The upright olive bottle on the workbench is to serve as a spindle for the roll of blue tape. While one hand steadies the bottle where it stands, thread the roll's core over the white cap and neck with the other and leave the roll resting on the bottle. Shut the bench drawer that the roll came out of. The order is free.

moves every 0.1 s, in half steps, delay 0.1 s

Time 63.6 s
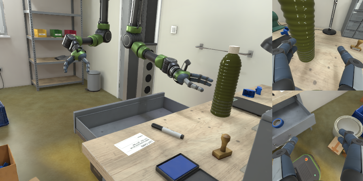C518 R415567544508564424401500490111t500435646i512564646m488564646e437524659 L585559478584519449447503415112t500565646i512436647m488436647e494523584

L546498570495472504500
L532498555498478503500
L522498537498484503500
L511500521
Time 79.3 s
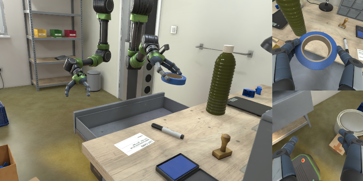C518 R417605545509564424401500489111t500435646i512564646m488564646e437563660 L546548478569559458448500414099t500558646i512446648m488438646e501561588

R585506529498484499500 L540412480500450500500
R611510538496480500500 L540412480500450500500
R625510541496478500500 L542410481500450500500
R632512546497476498500 L542410481500452500500
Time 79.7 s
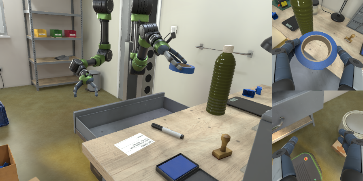C518 R433607549516563424402500479111t500435646i512564646m488564646e440562667 L553534475578559479474500403099t500558646i512446648m488438646e505562564

R632510546497476498500 L540410480500452500500i500504500m500518502
R632510546497476498500 L540410480498452499500
R632510546497476498500 L540410480498452499500
R632512546497476498500 L544414482498452499500
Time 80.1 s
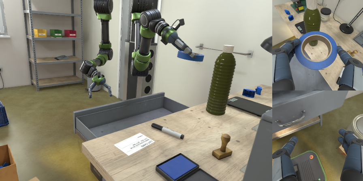C518 R455609556526562426406500467111t500435646i512564646m488564646e440561676 L560520472581559501501500400099t500558646i512445647m488438647e508557539

R632512546495476497500 L549418485500452500500
R632512546495476497500 L559426492500452500500
R632512546497476498500 L569432498501452498500
R634514542497476498500 L580442504499452497500
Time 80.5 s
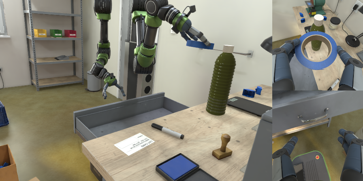C518 R476611563536560429411500455111t500435646i512564646m488564646e435560680 L569507470578559523528500404099t500558646i512445647m488438647e513547520

R635516536497476498500 L590450511500452496500
R634520526497478498500 L600462517500454496500
R632524515497480498500 L609472525503454495500
R621526506497482498500 L609482529503458495500
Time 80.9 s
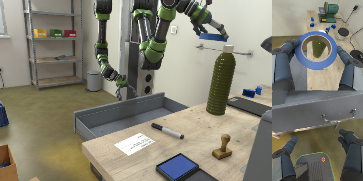C518 R498614568545559432417500444111t500435646i512564646m488564646e430561675 L584501472570557544553500415099t500558646i512445647m488438647e522539511

R605526497498486499500 L601490531502464497500
R581522494499490497500 L582494527500472496500
R560518494 L561496523500480496500
R537512497500494500500 L537496516501488498500
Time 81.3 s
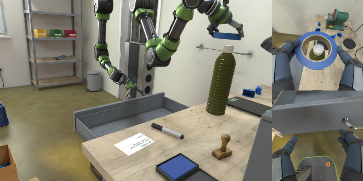C518 R514618567550558435421500439111t500435646i512564646m488564646e432562666 L599500476561555557568500426099t500558646i512446647m488438647e530534510

L520498510
R507502500500498500500
hold
hold
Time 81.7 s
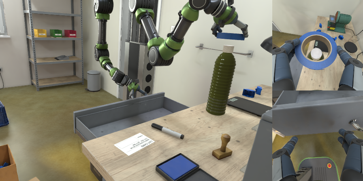C518 R516619567550558436421500438111t500435646i512564646m488564646e433562664 L601500477560555558570500428099t500558646i512445647m488438647e532534510

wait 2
L498496503
R499498502
Re500508500 Le500502496
hold
R501498503e498518503 Le504508490
Re498520503 Le505508489
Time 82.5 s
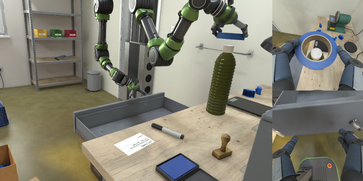C518 R516619567550558436421500438111t500435646i512564646m488564646e433564664 L601500477560555558569500428099t500558646i512445647m488438647e532534509

Re498524503 Le506510487
Re498526503 L501496503e506510487
Re498530503 Le507512485
Re497532505 Le508512484
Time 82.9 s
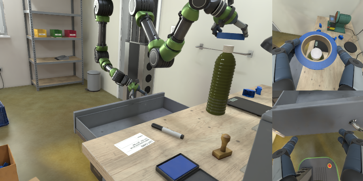C518 R516619567550558436421500438111t500435646i512564646m488564646e433568665 L601500477560555558569500428099t500558646i512445647m488438647e533536507

Re497536505 Le509514482
R499498502e497538505 Le509514482
Re498542503 Le508514479
Re498544503 Le508516479
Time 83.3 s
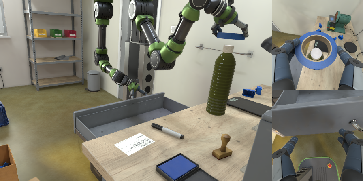C518 R516619567550558436421500438111t500435646i512564646m488564646e432574666 L601500477560555558569500428099t500558646i512445647m488438647e535538504

Re498548503 Le509516477
Re499550502 Le509516477
Re499552502 Le510516476
Re500554500 Le510516476
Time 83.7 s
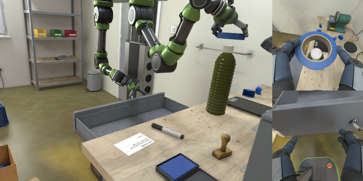C518 R516619567550558436421500438111t500435646i512564646m488564646e432582667 L601500477560555558570500428099t500558646i512445647m488438647e536541501

Re501556498 Le510514476
Re501556498 Le509514477
Re502556497 Le509514477
Re503556495 Le509512477
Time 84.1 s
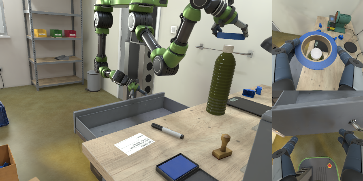C518 R516619567550558436421500438111t500435646i512564646m488564646e432591667 L601499477560555558570500428099t500558646i512445647m488438647e538543497

Re504556493 Le508512479
Re504556493 Le508512479
Re505556491 Le507510481
Re506556490 Le509510482
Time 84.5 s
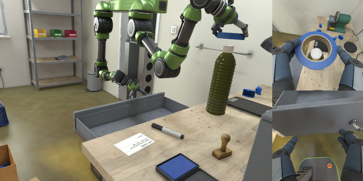C518 R516619567550558436421500438111t500435646i512564646m488564646e432600666 L601500477560555558570500428099t500558646i512446647m488438647e539545494

Re507556488 Le508510484
Re507556488 Le508510484
Re508556486 Le507508485
Re509556485 Le507508485
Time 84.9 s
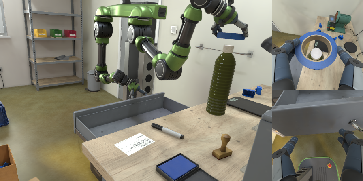C518 R516619567550558436421500438111t500435646i512564646m488564646e433609665 L601500477560555558570500428099t500558646i512445647m488438647e541547491

Re510556483 Le507508485
Re512556481 Le506508487
Re513556480 Le505508489
Re512556477 Le505506489
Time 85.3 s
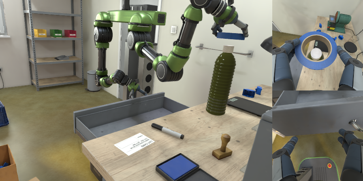C518 R516619567550558436421500438111t500435646i512564646m488564646e435618662 L601499477560555558570500428099t500558646i512446647m488438647e542548489

Re513556475 Le504506490
Re513556475 Le504506490
Re514556473 Le502506492
Re515556472 Le502504492
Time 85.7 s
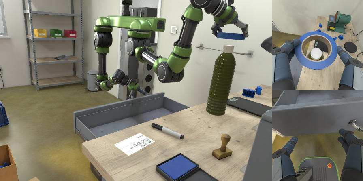C518 R516619567550558436421500438111t500435646i512564646m488564646e437627658 L601499477560555558570500428099t500558646i512446647m488438647e542548487

Re516554470 Li500503500m500519502e501504494
Re517552468 Le503504495
Re517550468 Le502504497
Re515544472 Le501504498
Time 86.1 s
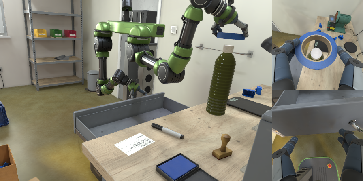C518 R516619567550558436421500438111t500435646i512564646m488564646e439636654 L601499477560555558570500428099t500558646i512445647m488438647e543549486

R501500503e514538473 Le501504498
Re512532477 L500500504e500504500
Re513530480 Le500504500
Re512526481 Le500504500
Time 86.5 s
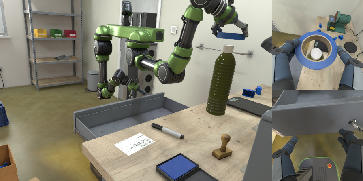C518 R516619567550558436421500438111t500435646i512564646m488564646e441642650 L601500477560555558570500428099t500558646i512445647m488438647e543549486

Re510522483 Le500502500
Re509520485 Le500502500
hold
R499502502e506512490 Le500502500
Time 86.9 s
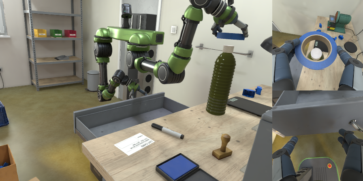C518 R516619567550558436421500438111t500435646i512564646m488564646e443645647 L601500477560555558570500428099t500558646i512445647m488438647e543549486

Re505510491
hold
hold
hold
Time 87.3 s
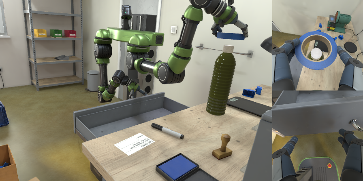C518 R516619567550558436421500438111t500435646i512564646m488564646e443646646 L601500477560555558570500428099t500558646i512445647m488438647e543549486

R503500499 L501498503498498499500
R510500492498500499500 L501498503498494499500
R517500480497500498500 L502498501501486498500
R527500467495500497500 L503498499501476498500
R536502456494502494500 L504498498500466500500
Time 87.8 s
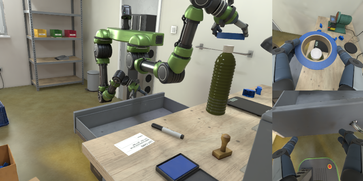C518 R518619565551557435421500438111t500435646i512564646m488564646e444646645 L601500477558554561573500431099t500558646i512445647m488438647e543548486

R546500444491502492500 L506498499500464500500
R555500433487502490500 L504496500500468500500
R568500413482500487500 L504498500500476500500
R579500398479500485500 L504498500500482500500
